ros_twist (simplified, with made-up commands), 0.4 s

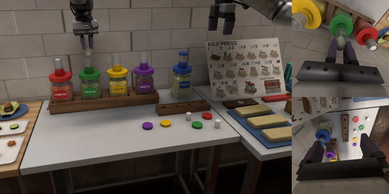R 160 -60 350, 0 1 -100, -98 17 1, 94. L 415 433 284, 0 0 -100, 9 100 0, 20. Base. Camera -560 677 515, 79 -43 -44, -47 -88 0

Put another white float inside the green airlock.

right_twist: {linear: {x: 0.000, y: 0.000, z: 0.000}, angular: {x: 0.00, y: 0.00, z: 0.00}}
right_gripper: {position: 0.094}
left_twist: {linear: {x: 0.007, y: 0.003, z: -0.002}, angular: {x: 0.00, y: 0.00, z: 0.00}}
left_gripper: {position: 0.016}
cmd_vel: {linear: {x: 0.000, y: 0.000}, angular: {z: 0.000}}
